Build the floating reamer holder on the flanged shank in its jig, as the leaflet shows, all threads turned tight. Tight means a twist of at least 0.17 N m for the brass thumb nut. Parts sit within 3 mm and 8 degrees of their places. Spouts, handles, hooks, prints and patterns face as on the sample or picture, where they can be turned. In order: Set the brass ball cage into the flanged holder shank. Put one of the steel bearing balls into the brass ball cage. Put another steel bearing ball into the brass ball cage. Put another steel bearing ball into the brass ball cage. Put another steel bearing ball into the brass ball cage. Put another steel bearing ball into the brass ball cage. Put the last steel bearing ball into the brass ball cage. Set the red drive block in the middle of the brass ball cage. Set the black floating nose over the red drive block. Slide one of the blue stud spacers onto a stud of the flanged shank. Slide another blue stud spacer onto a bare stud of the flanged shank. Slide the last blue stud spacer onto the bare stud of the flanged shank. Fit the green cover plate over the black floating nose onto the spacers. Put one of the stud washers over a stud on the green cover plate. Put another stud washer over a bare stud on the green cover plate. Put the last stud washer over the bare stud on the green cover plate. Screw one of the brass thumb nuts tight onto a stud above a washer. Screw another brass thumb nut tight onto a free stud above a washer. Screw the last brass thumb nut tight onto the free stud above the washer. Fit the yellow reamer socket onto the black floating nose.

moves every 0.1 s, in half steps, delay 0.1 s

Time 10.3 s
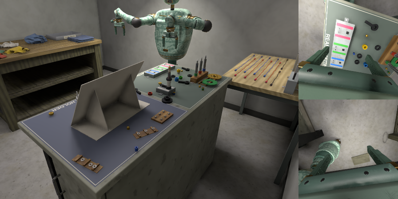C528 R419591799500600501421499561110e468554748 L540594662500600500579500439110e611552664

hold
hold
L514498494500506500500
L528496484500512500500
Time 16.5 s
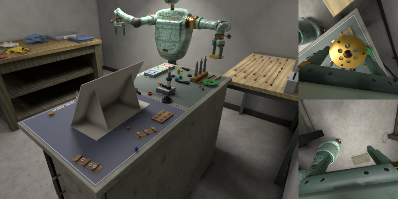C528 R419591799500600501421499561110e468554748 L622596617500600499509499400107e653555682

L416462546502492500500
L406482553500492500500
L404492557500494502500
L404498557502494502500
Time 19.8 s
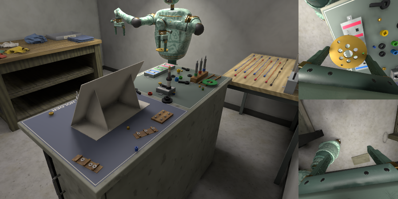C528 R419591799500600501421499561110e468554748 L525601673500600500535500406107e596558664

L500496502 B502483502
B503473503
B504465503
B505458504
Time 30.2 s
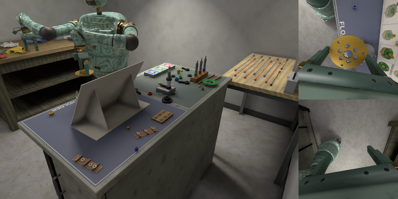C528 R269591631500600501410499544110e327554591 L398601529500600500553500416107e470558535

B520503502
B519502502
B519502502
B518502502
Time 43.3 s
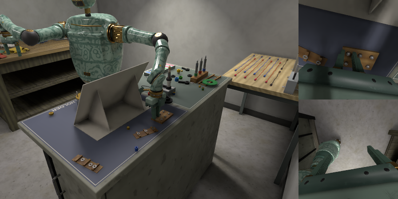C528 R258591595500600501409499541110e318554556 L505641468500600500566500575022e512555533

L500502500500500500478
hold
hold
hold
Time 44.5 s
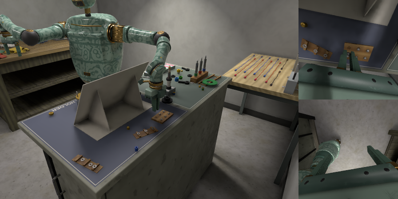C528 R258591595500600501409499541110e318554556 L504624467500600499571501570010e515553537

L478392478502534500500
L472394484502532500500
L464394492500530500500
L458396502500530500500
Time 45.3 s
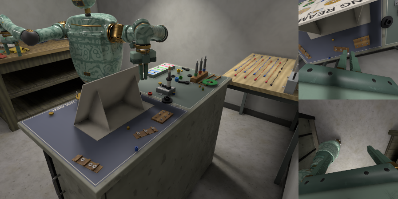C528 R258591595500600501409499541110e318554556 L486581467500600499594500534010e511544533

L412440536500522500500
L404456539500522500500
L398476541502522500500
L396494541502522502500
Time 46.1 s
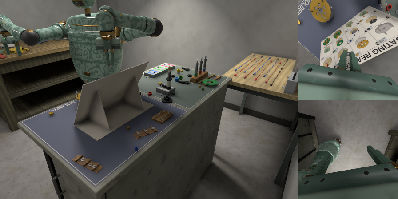C528 R258591595500600501409499541110e318554556 L444577484501600500600499502010e502536525

L410558543500524502500
L416564542500524502500e464504470
L420566544502522502500
L422570546502522502500
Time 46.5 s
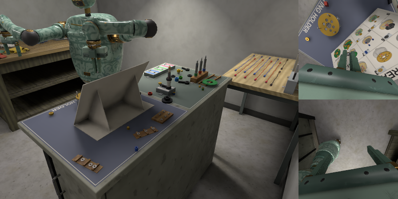C528 R258591595500600501409499541110e318554556 L428588491501600500599499486010e496537520

L426574550500522502500
L432576550500522502500
L446576544500518502500
L460574534500514502500
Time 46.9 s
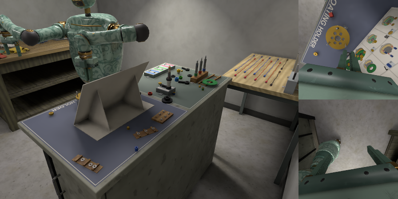C528 R258591595500600501409499541110e318554556 L412606502501600499595499470010e483542511

L478560520
L494540508
L500520502
hold
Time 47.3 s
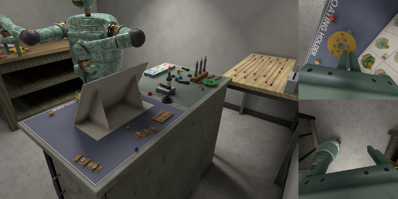C528 R258591595500600501409499541110e318554556 L410615505500600500594500467010e481547509

hold
hold
L502510502
L502522504
L502534504
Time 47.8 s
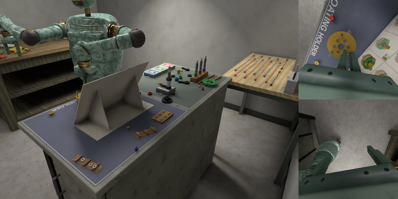C528 R258591595500600501409499541110e318554556 L410617505500600500594500467010e481548509

L500540502
L500534502
L500526500
L500518500
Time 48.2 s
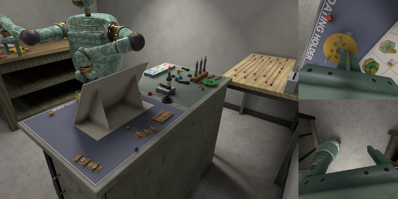C528 R258592595500600501409499541110e318554556 L410624505500600500594500467010e480552509

L500512500
hold
hold
L502502502500500500510
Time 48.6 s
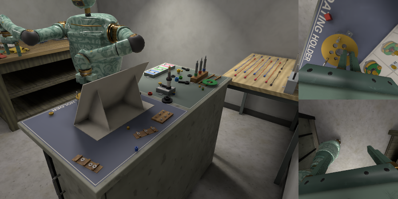C528 R258591595500600501409499541110e318554556 L410626505500600500594500467010e480553509

L502502502500500500508
hold
hold
L500500500
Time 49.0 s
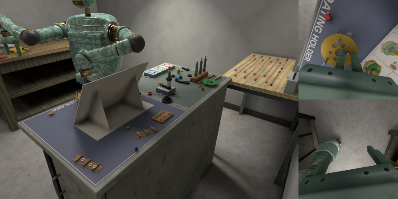C528 R258592595500600501409499541110e318554556 L410626505500600500594500466018e480553509

L500490500
L500474500500500500504
L500448502
L504428500500498500500
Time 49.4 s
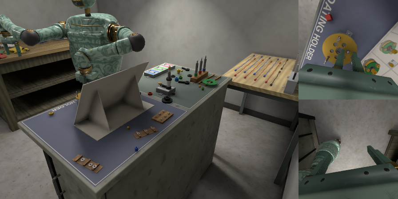C528 R258592595500600501409499541110e318554556 L410621505500600500594500467022e481550509

L526418494500492500500
L550414486500486500500
L570420480502478498500
L582430476502474498500
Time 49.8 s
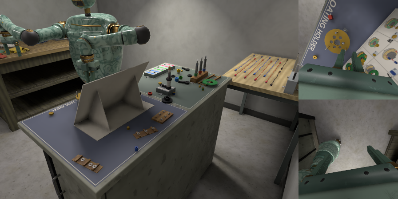C528 R258591595500600501409500541110e318554556 L419603502500600500597500476022e490542515

L586434474500472500500
L586432474500472500500
L586432474500472498500
L586434470500470498500
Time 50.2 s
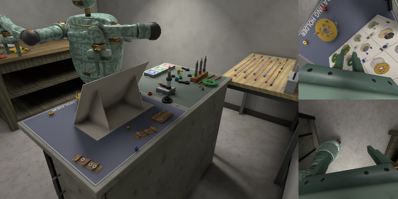C528 R258591595500600501409500541110e318554556 L437588496499600499600501497022e504540526

L586436466502468498500
L586438462502468498500
L586444454500466498500
L584454448500464498500
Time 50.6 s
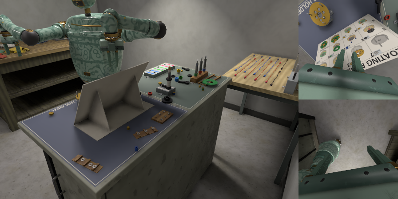C528 R258591595500600501409500541110e318554556 L456575488499600500598501521022e510540532

L582474438500462498500
L578494430500460498500
L572520428500462496500
L566544428500464496500
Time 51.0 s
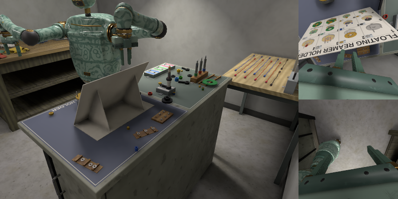C528 R258591595500600501409499541110e318554556 L472573473499600501588500547022e509540531

L560566434498466498500
L558580446498470498500
L558590460498472498500
L556594472498474498500
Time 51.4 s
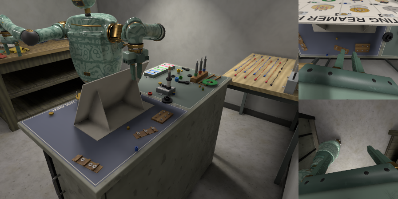C528 R258591595500600501409499541110e318554556 L484589461499600501575500566022e508544529

L558596488498476498500
L560596504498478498500
L564592520498480500500
L564586534498482500500
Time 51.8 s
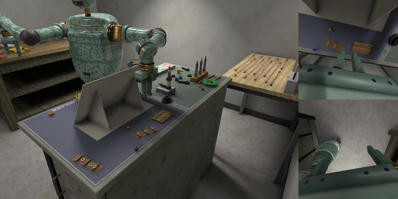C528 R258591595500600501409499541110e318554556 L497610461499600501563500578022e511550532

L562578548498482498500
L560572558498484498500
L550568552500488500500
L536566540500492500500
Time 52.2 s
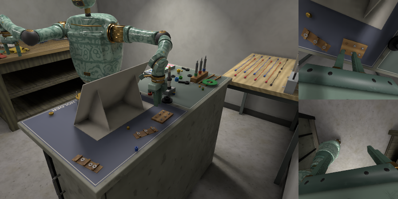C528 R258591595500600501409499541110e318554556 L509626472500600500553500585022e518555542

L518552522
L506536508
L500518500
L500506500
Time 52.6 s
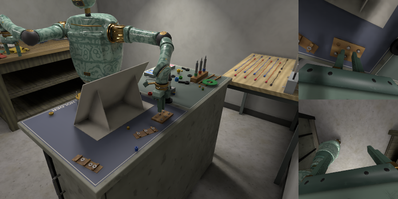C528 R258591595500600501409499541110e318554556 L512635474500600500552500586022e518556542

hold
hold
L494508506
L490516508
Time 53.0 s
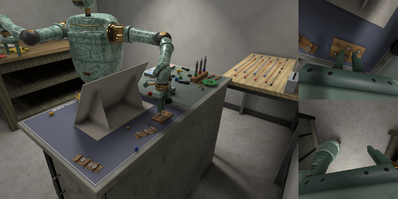C528 R258591595500600501409499541110e318554556 L511636475500600500552500586022e518556543

L492520506
L496522502
L500520502
L502514500
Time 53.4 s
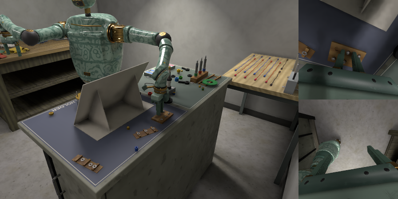C528 R258591595500600501409499541110e318554556 L510641476500600500552500585022e518556541

L500508500
hold
hold
L500502502500500500478
hold
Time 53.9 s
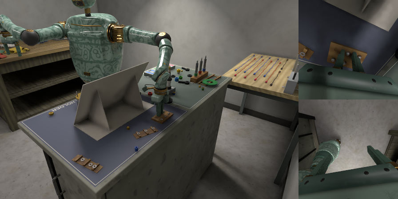C528 R258591595500600501409499541110e318554556 L510641475500600500552500586022e518556541

hold
hold
hold
hold
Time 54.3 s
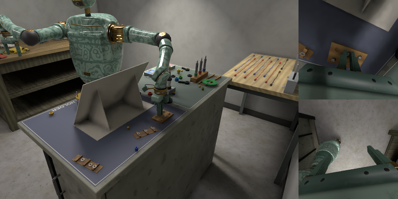C528 R258592595500600501409499541110e318554556 L510641475500600499552500586010e518556541

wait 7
Le498502498
Le498502498
Le498504498
Le498502498
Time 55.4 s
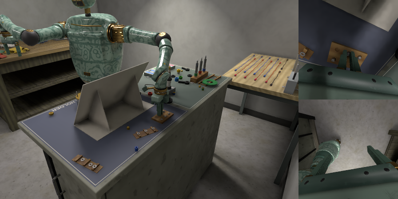C528 R258591595500600501409499541110e318554556 L510641475500600500552500586010e518556541

Le498502498
Le498504498
Le498504498
Le498504498
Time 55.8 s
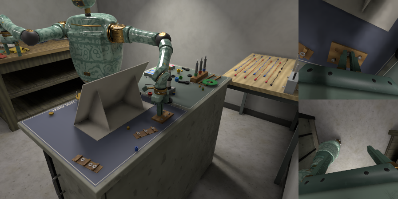C528 R258591595500600501409499541110e318554556 L510641475500600500552500586010e518557541

Le498504498
Le498504498
Le498504498
Le498504498
Le498504498
L498502500e504546516
Le506562522
L504504506e508578532
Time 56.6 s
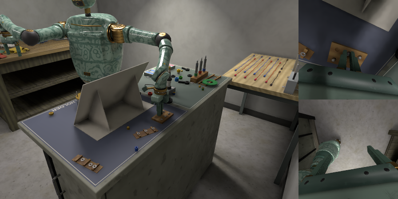C528 R258591595500600501409499541110e318554556 L509641474500600500553500585010e517558540

Le508598542
Le508604550
L548504528
hold
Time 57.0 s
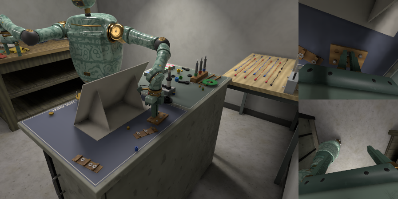C528 R258591595500600501409499541110e318554556 L503641472499600500558501582010e516565540

hold
hold
hold
hold
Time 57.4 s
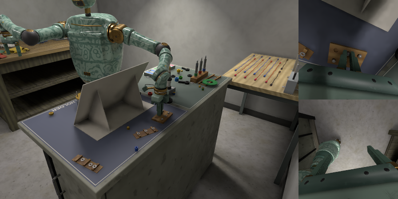C528 R258591595500600501409499541110e318554556 L510641476500600499552501586010e518572547

hold
hold
L502490500
L502480500502500500500
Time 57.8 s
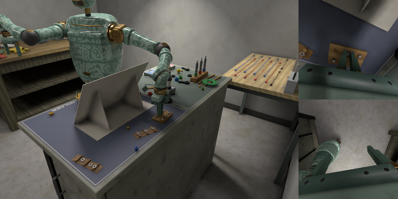C528 R258591595500600501409499541110e318554556 L510641476500600500552500586010e518572547

L502482500
hold
hold
hold
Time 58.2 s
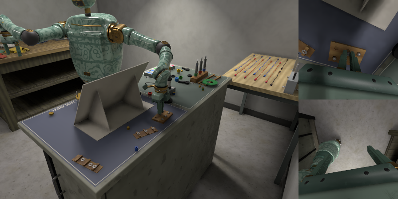C528 R258591595500600501409499541110e318554556 L511639476500600500552500586010e518570546

L498460498500504500500
L496424496500508500500e508462500
L492412490500520500500
L488416482500530500500
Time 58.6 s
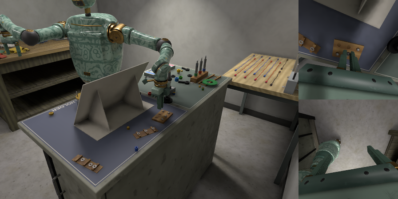C528 R258591595500600501409499541110e318554556 L510628475500600500556500583010e519566546

L484420478502536500500
L482424480502536500500
L480422482500536502500e490436482
L476424484500538502500e486448484
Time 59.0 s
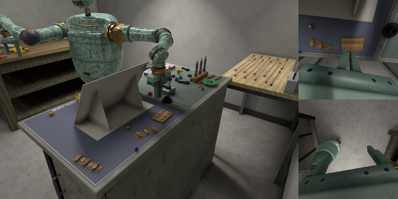C528 R258591595500600501409499541110e318554556 L507611470501600501576499565010e518551542

L470426486500538500500
L466426488500538500500
L460428492500538500500
L456430496500536500500
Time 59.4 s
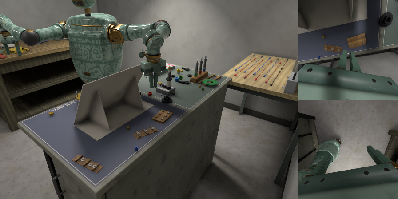C528 R258591595500600501409499541110e318554556 L499593467501600500593499537010e514537538

L452434500500536502500
L450438504502538502500
L448446508502538500500
L446452512500536500500
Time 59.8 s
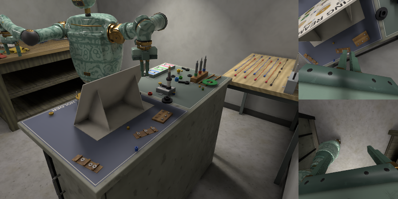C528 R258591595500600501409499541110e318554556 L488580468501600500600499510010e510528537

L444458518500536502500
L446466522500538502500
L446474524500538500500e494490498
L446480524502536500500e494492498
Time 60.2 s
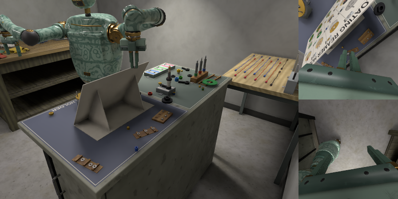C528 R258591595500600501409499541110e318554556 L476572472501600500598499481010e508524537

L450488526502536500500
L450494528500538502500
L452500530500538502500
L454504530500538502500
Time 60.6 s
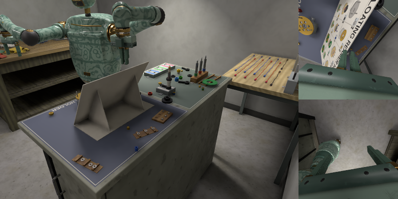C528 R258591595500600501409499541110e318554556 L465571478501600500589499454010e507523537

L456508530502538500500
L456510530502536500500
L458514530500536502500
L458518532500538502500e500512492
